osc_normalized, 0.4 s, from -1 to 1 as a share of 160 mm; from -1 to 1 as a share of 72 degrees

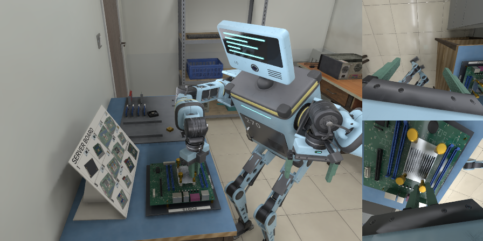R 561 44 95, 0 0 -100, -99 -11 0, 17. L 380 379 225, -1 0 -100, 71 -71 -1, 110. Base. Camera 1043 647 751, -50 -72 -48, -82 58 -1

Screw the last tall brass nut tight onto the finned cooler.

[0.000, 0.000, 0.000, 0.000, 0.000, -0.040, 0.99, 0.000, 0.000, 0.000, 0.000, 0.000, 0.000, -1.00, 0.000, 0.000, 0.000]
